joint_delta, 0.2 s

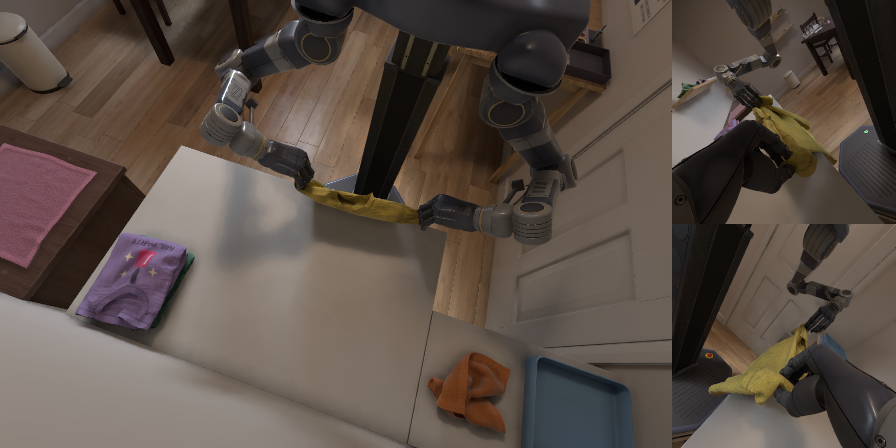R joints 80 53 -83 112 107 -96 -70, 296 -173 918, -7 22 -97, -25 94 23, 0, tips 16 41 123, 21 57 125, 4 56 125, -12 52 122, -28 54 109. L joints 93 50 -86 119 104 -95 -66, 271 182 917, -3 -22 -97, 12 97 -23, 0, tips 16 -42 122, 21 -56 125, 4 -57 124, -13 -53 122, -28 -54 109. Torso joints 548. Base. Camera 696 38 1615, -41 -9 -91, -37 92 7

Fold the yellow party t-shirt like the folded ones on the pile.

R460501506453466533501499t500506498i500495498m500498499r500500500l500500500 L455496507456464536506500t501494498i500505498m500501499r500500500l500499500 B500500500
